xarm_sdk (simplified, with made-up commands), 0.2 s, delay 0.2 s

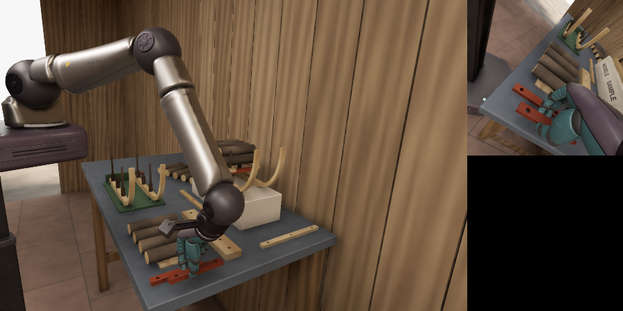R 203 -415 40, 0 0 -100, 30 95 0, 12, tips 15 33 124, 23 60 125, 6 61 125, -10 40 60, -21 40 54. Base. Camera -191 -846 465, 76 61 -24, 63 -77 4
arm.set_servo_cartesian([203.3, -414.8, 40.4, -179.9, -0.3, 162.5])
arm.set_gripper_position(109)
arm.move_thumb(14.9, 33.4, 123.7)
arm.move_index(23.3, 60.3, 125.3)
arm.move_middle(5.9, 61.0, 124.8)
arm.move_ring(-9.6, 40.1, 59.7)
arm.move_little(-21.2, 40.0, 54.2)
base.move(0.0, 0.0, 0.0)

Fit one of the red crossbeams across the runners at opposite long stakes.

arm.set_servo_cartesian([216.2, -375.2, 121.3, -180.0, -0.3, 162.5])
arm.set_gripper_position(0)
arm.move_thumb(18.0, 60.2, 112.4)
arm.move_index(21.1, 46.3, 120.2)
arm.move_middle(5.4, 48.6, 119.1)
arm.move_ring(-9.6, 41.1, 56.7)
arm.move_little(-21.2, 41.0, 52.2)
